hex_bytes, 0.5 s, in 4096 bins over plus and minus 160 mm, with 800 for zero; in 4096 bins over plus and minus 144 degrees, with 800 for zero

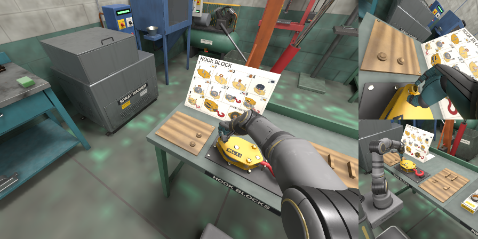R 190 518 423, 1 100 -2, -23 2 97, 16, tips 12 19 104, 13 59 105, 5 36 62. Base. Camera 589, 0 69 72, 100 0 0

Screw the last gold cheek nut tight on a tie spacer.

8008078188007FE501CDE800800800800800800800800800800800800
